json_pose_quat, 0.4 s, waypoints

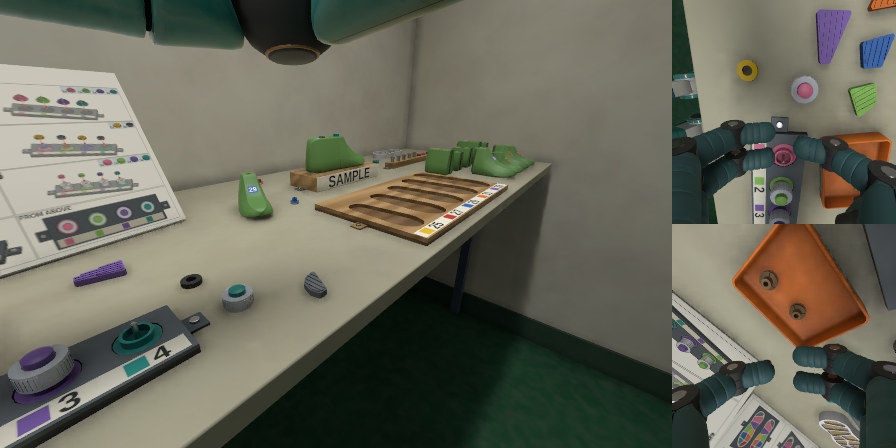R 568 49 934, 39 15 -91, -79 57 -24, 14, tips 0 -16 130, 12 15 131, -12 15 131. L 451 126 929, 0 -1 -100, 100 -7 0, 13, tips 0 16 130, 12 -15 130, -12 -14 130. Base. Head -52 22. Camera 165 -73 1055, 58 -73 -37, -78 -62 0
{"right": {"position": [0.568, 0.049, 0.934], "rotation": [0.212, -0.464, 0.860, -0.026], "gripper": 0.014, "thumb": [0.000, -0.016, 0.130], "index": [0.012, 0.015, 0.131], "middle": [-0.012, 0.015, 0.131]}, "left": {"position": [0.451, 0.126, 0.929], "rotation": [0.005, 0.733, 0.680, -0.003], "gripper": 0.013, "thumb": [0.000, 0.016, 0.130], "index": [0.012, -0.015, 0.130], "middle": [-0.012, -0.014, 0.130]}, "base": [0.000, 0.000, 0.000], "head": [-0.901, 0.383]}

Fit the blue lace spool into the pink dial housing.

{"right": {"position": [0.568, 0.049, 0.935], "rotation": [0.211, -0.464, 0.860, -0.026], "gripper": 0.013, "thumb": [0.000, -0.016, 0.129]}, "left": {"thumb": [0.000, 0.015, 0.130]}, "head": [-0.876, 0.383]}
